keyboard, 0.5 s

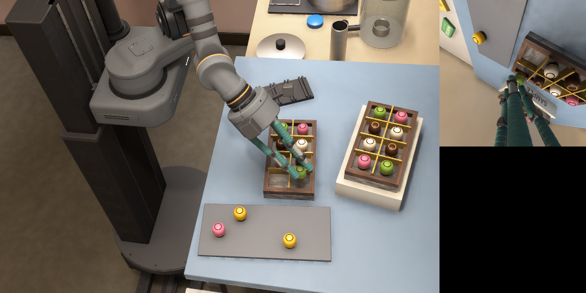R 62 1004 683, 57 73 -38, -61 68 41, 28. Base. Camera 1947, -10 80 60, 99 12 0

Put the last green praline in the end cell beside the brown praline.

> f9 w1 x1
